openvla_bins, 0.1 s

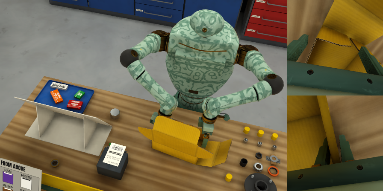R 68 212 1605, -26 84 48, -91 -38 18, 20. L 301 203 1537, -5 74 67, -15 66 -74, 108. Base. Camera 1359, 1 -67 -75

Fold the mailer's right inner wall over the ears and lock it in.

127 128 128 129 125 130 45 128 128 128 128 128 128 251 128 128 128
